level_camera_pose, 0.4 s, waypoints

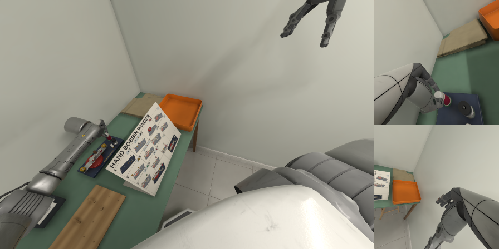R 374 120 476, 0 100 0, -45 0 90, 104, tips 9 -10 133, 25 112 135, 7 113 135, -11 113 131. L -529 653 487, 0 100 1, 28 1 -96, 8, tips 16 -33 134, 17 -66 135, 7 -49 68, -11 -46 60. Base. Camera 735, 0 76 65, 100 0 0
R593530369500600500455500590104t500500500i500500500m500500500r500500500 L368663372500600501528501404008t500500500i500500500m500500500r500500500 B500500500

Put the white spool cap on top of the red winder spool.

L368663372500600500527500404010t500501500i500499500
